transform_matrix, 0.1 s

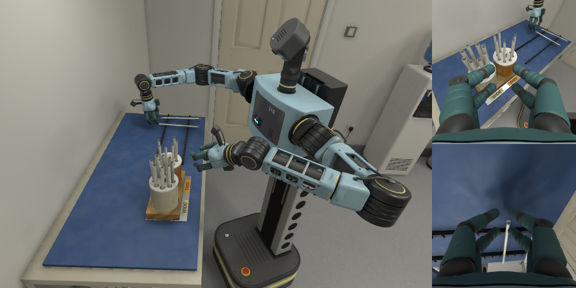R 457 -491 57, -18 -2 -98, -35 -93 8, 12, tips 19 -14 131, 19 14 131, -19 15 131, -19 -15 131. L 423 106 263, 38 -76 -53, -89 -45 0, 27, tips 19 21 131, 19 -22 131, -19 -22 131, -19 22 131. Base. Camera 668 727 795, -35 -73 -58, -92 39 7
right matrix: 0.920 -0.349 -0.180 0.457 -0.358 -0.933 -0.018 -0.491 -0.162 0.081 -0.984 0.057; gripper: 0.012; thumb: 0.019 -0.014 0.131; index: 0.019 0.014 0.131; middle: -0.019 0.015 0.131; ring: -0.019 -0.015 0.131
left matrix: 0.236 -0.893 0.384 0.423 -0.470 -0.451 -0.758 0.106 0.850 -0.002 -0.526 0.263; gripper: 0.027; thumb: 0.019 0.021 0.131; index: 0.019 -0.022 0.131; middle: -0.019 -0.022 0.131; ring: -0.019 0.022 0.131
base: 0.000 0.000 0.000

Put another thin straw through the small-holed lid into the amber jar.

right matrix: 0.908 -0.378 -0.181 0.453 -0.386 -0.922 -0.012 -0.497 -0.163 0.081 -0.983 0.050; middle: -0.019 0.014 0.131
left matrix: 0.236 -0.893 0.384 0.423 -0.470 -0.451 -0.759 0.106 0.851 -0.002 -0.526 0.263; index: 0.019 -0.023 0.131
